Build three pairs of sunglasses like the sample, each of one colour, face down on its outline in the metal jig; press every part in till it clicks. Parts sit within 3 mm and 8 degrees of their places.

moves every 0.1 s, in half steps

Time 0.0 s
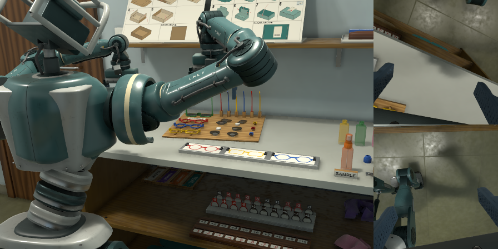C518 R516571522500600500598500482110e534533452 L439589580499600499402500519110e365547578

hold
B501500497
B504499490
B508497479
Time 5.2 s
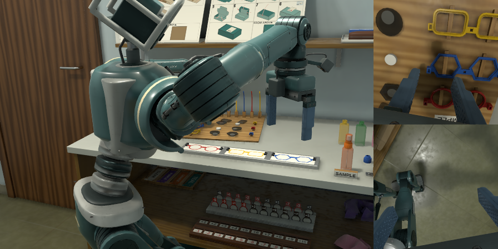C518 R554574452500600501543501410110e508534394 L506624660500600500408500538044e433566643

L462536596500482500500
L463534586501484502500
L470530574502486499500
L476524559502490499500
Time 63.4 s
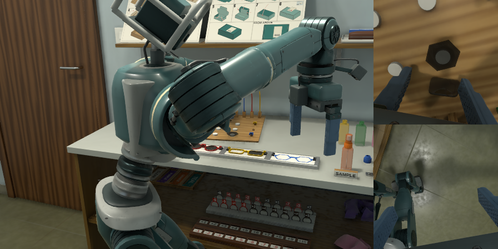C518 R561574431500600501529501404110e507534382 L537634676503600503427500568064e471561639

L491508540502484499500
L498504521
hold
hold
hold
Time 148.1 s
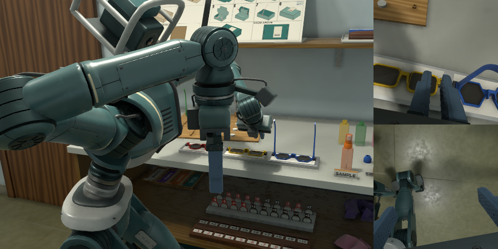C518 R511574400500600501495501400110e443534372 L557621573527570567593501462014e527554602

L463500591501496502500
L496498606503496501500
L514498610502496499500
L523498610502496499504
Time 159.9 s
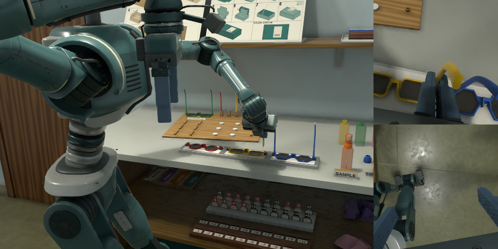C518 R491546406500600500495500400110e424507377 L563622574527570567592501462004e516545593

hold
hold
L504514503
L508526503
L508524503
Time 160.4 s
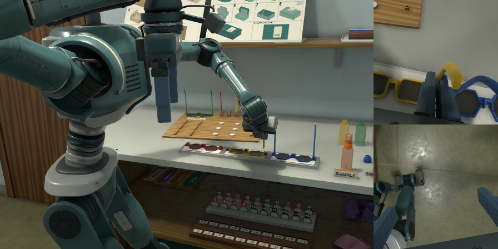C518 R491546406500600501495501400110e424507377 L564624574527569567592501462004e516546593

L505514502
L503510501
L500510500
L500514500
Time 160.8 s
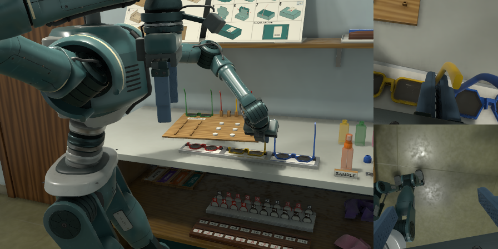C518 R491546406500600501495501400110e424507377 L565627575527569567592501462004e516548592

L500516500
L500518500
L498524501498500501500
hold
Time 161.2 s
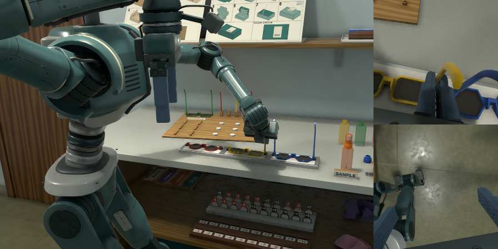C518 R491546406500600501495501400110e424507377 L565628575527569568593501462004e517549591

L499522503
L499512503
L499504503
L499502503
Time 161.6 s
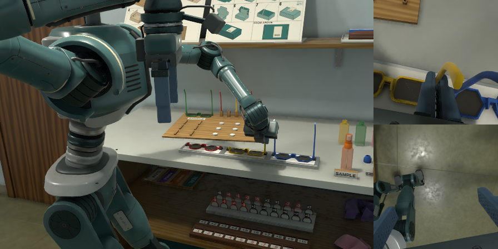C518 R491546406500600501495501400110e424507377 L565628575527569567592501462004e517549591

hold
hold
hold
L500500500500500500510
hold
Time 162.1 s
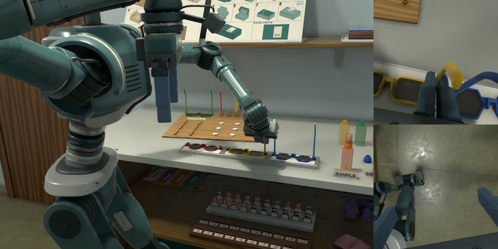C518 R491546406500600501495501400110e424507377 L565628575527570567592501462004e516548592

hold
hold
L498492492
L492478480
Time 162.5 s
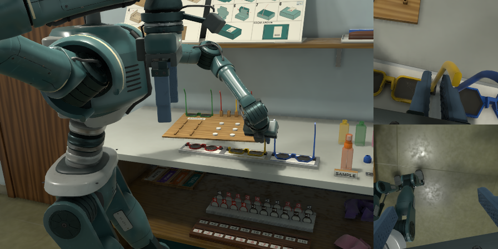C518 R491546406500600500495500400110e424507377 L565627574527570567592501462014e516548592

L475470477
L452472489e495480516
L430482513500498500500e483480538
L416492538e472486555
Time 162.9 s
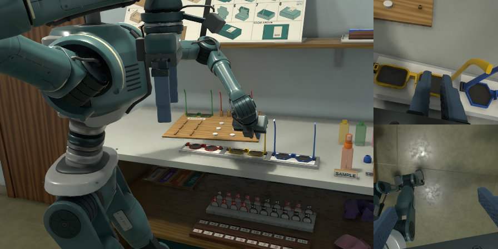C518 R491546406500600501495501400110e424506377 L553622573527570567592501462014e515544595

L424498566e460486570
L450500591502498499500
L478498606503496501500
L495498613503494501500
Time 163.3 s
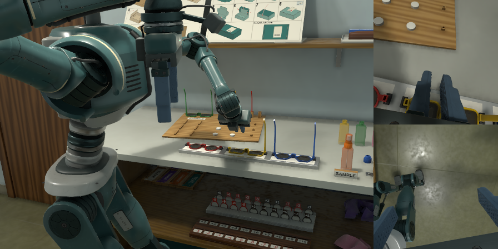C518 R491546406500600501495501400110e424507377 L544621593526569568593501464014e505542611

L504498613500496500504
L508498613500496500500
L506496614502496499500
L506496612502496499500
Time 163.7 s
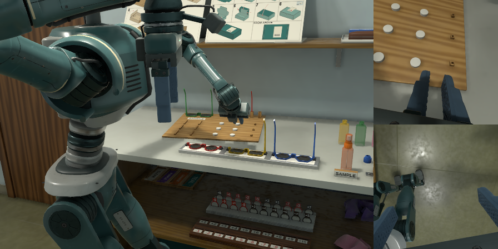C518 R491546406500600501495501400110e424507377 L545621617523569569594501467018e492540623

L506496614502496499500
L506498614502496499500
L506498612502496499500
L506498612
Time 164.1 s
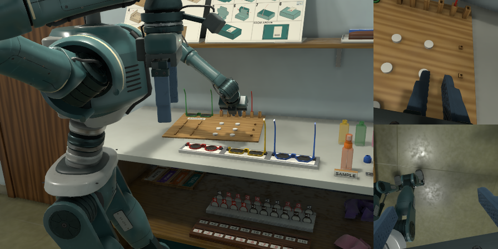C518 R491546406500600501495501400110e424507377 L547620642522568570595501470018e480540630

L506500612502498499500
L506504612502496499500
L506506609502496499500
L506508609502496499500
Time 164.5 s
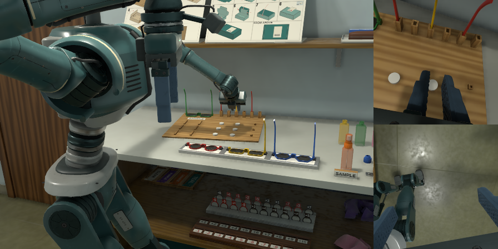C518 R491546406500600501495501400110e424507377 L548621666520567571596501472018e476541632

L507508606502496499500
L507510597
L506510578502498499500
L503508559
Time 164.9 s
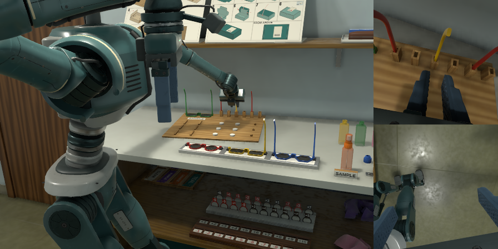C518 R491546406500600501495501400110e424507377 L550623686518566573597501474018e479544631

L503506532
L502502513
hold
hold
hold
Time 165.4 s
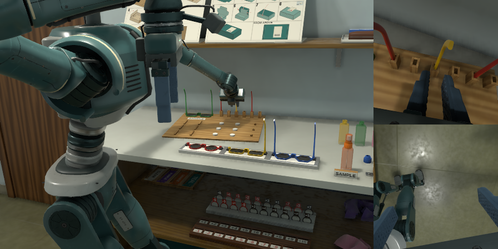C518 R491546406500600501495501400110e424507377 L550623689519566573597501474018e480545630

hold
hold
L502502499
hold
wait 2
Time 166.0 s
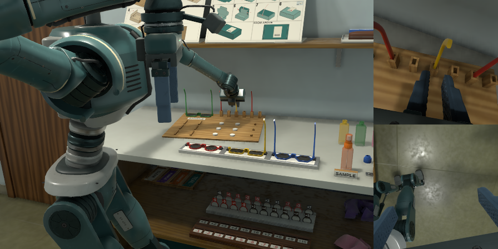C518 R491546406500600501495501400110e424507377 L550624688519566573597501474018e480545630

L504508516
L508518534498498501500
L511524539
L510522533
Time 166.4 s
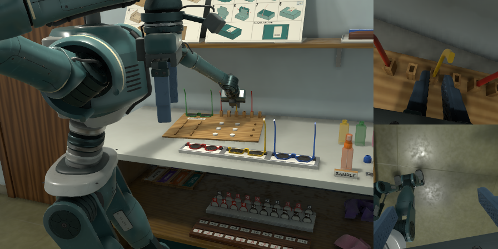C518 R491546406500600501495501400110e424507377 L552627694518567572597501475018e485549627

L507518526
L503514519
L504510512
L503506505
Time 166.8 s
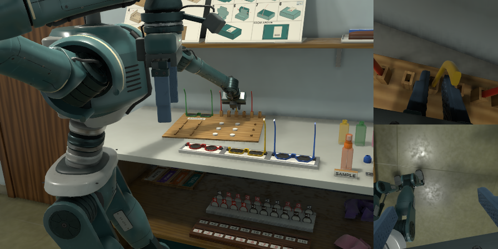C518 R491546406500600501495501400110e424507377 L553630698518567572597501475018e489555623

hold
hold
L500500500499500498482
hold
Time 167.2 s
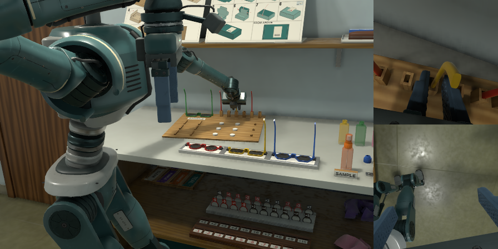C518 R491546406500600501495501400110e424507377 L553630699518567572597501475014e490555622

hold
hold
hold
hold
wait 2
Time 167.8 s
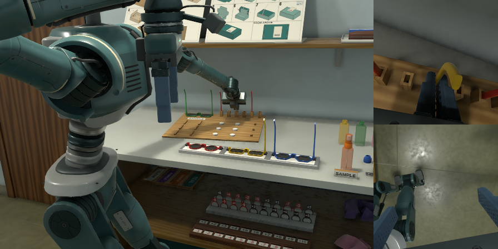C518 R491546406500600501495501400110e424507377 L553630699518567572597500475004e489555622

L500480500
L499458498
L499444498
L498444496
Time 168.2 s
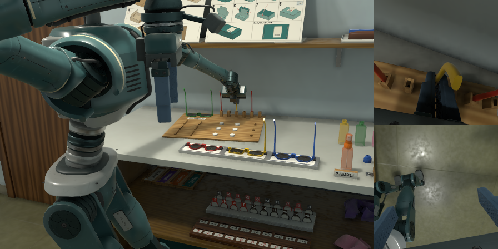C518 R491546406500600501495501400110e424507377 L553622698518567572597500475004e486549626

L494454476
L487468448
L479484423e450468526
L472496406500502500500e453476522
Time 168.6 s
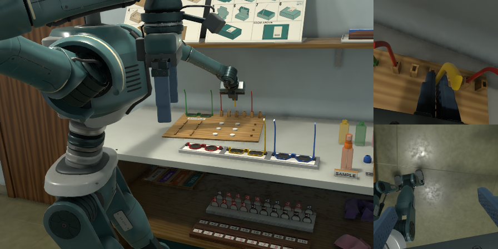C518 R491546406500600500495500400110e424507377 L549616686519567572597500475004e477542632

L469500399500504500500
L465500397498504501500
L465502397498504501500
L465502397499504503500
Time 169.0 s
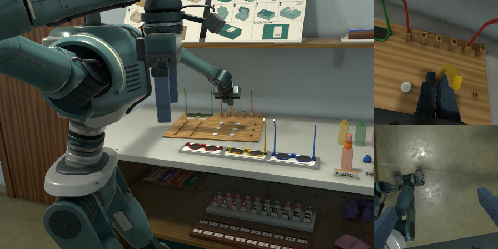C518 R491546406500600500495500400110e424507377 L542615664521567571596500471004e467540635

L466502398499504503500
L466502398498504501500
L464502399498504501500
L464502399
